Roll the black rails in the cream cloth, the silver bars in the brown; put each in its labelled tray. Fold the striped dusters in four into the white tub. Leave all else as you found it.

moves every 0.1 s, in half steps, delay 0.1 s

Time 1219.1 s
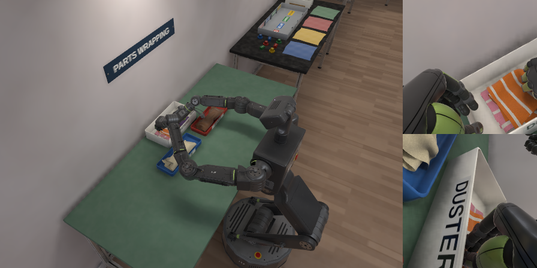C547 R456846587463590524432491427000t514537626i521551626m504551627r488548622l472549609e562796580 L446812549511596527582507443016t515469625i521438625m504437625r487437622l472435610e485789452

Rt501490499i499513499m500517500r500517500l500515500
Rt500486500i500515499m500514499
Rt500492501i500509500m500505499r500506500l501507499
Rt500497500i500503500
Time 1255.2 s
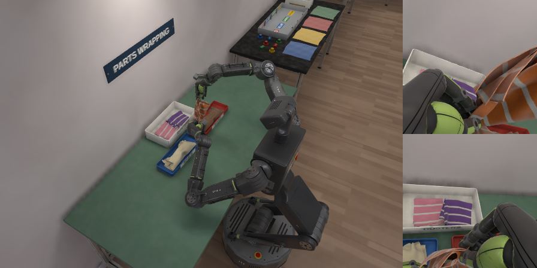C547 R495769562487596473450517585000t513539625i521553626m504551626r487546622l472549609e587731577 L494801548532538587594500466000t515463626i521449625m504451626r487453622l473451609e492820431

Lt504469485i498516493m501510494
Li498517493
Lt504470486
L504496500
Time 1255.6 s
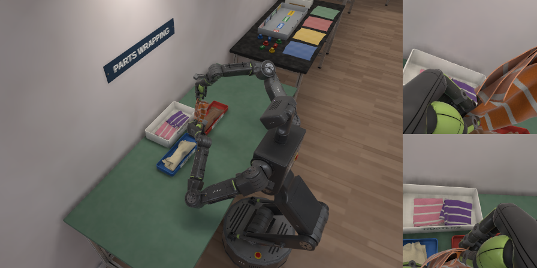C547 R495769562487596473450517585000t513539625i521553626m504551626r487546622l472549609e587731577 L494801548532538587594500466000t515458624i522449626m502454625r487453621l473451609e492820431

hold
L503496501m502506497
L503496501
hold
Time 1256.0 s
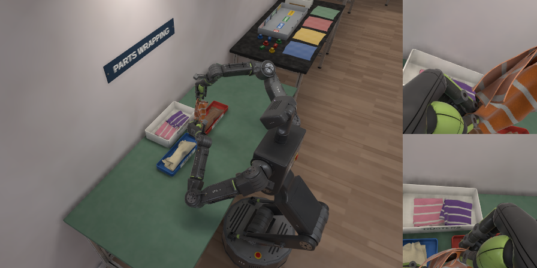C547 R495769562487596473450517585000t513539625i521553626m504551626r487546622l472549609e587731577 L494801548532538587594500466000t515457623i524449626m504455625r487453621l473451609e492820431

L503494498
hold
L503496501
L503496501
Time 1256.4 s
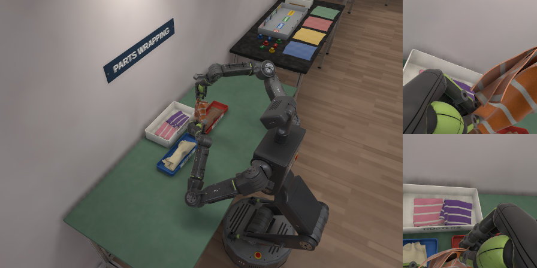C547 R495769562487596473450517585000t513539625i521553626m504551626r487546622l472549609e587731577 L494800548532538587594500466000t515457623i524449626m504455625r487453621l473451609e492820431

L504496500
L503494498
L502494499502500499500
L503496501
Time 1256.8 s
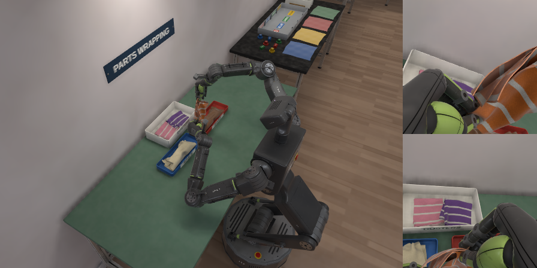C547 R495769562487596473450517585000t513539625i521553626m504551626r487546622l472549609e587731577 L495800548532538587594500466000t515457623i524449626m504455625r487453621l473451609e492820431

hold
hold
hold
hold
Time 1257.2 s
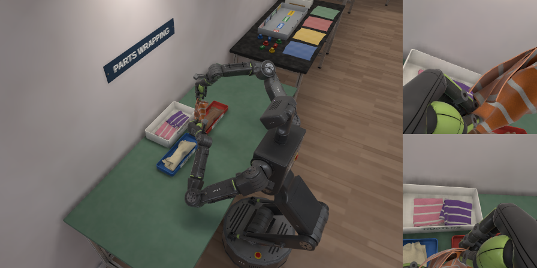C547 R495769562487596473450517585000t513539625i521553626m504551626r487546622l472549609e587731577 L495800548532537587594500466000t515457623i524449626m504455625r487453621l473451609e492820432

hold
hold
hold
hold
hold
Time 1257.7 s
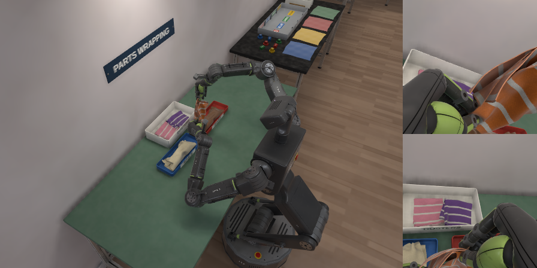C547 R495769562487596473450517585000t513539625i521553626m504551626r487546622l472549609e587731577 L495800548532537587594500466000t515457623i524449626m504455625r487453621l473451609e492820431

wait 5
Rt503519493i499488496
R503496501t503517494i499489496m500495497
R503494501t503516495i499490497
R503490501t502515495i498492497m500495498
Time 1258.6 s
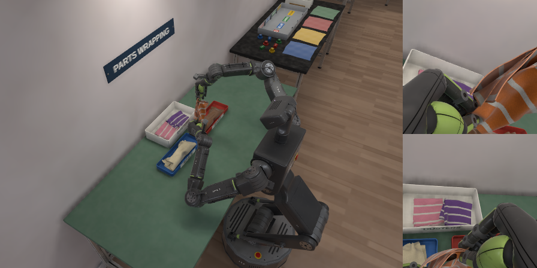C547 R495769562487596473450517585000t513539625i522551626m504551626r487546622l472549609e587731577 L495800548532537587594500466000t515457623i524449626m504455625r487453621l473451609e492820431

R503490501t502515496
R502490503t502514496
R502490503t503513496m501496498
R501490502i499491497
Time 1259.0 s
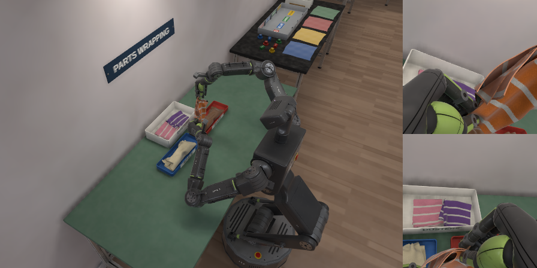C547 R495767563487596473450517585000t513539626i521553626m503551627r487546622l472549609e587731577 L495800548532537587594500466000t515457623i524449626m504455625r487453621l473451609e492820431

R501488502i499492497
R504490502
R504490502
R504490502
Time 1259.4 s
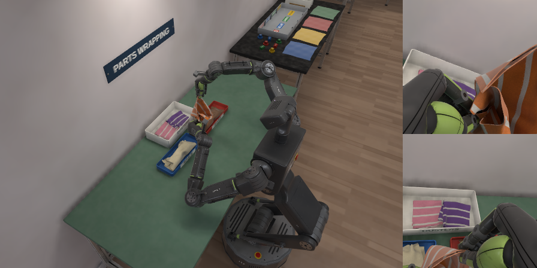C547 R495765564487596473450517585000t513538626i521550626m504551626r487546622l472549609e587731576 L495800548532537587594500466000t515457623i524449626m504455625r487453621l473451609e492820432

R501490502
R501490502
R503490501
R503490501
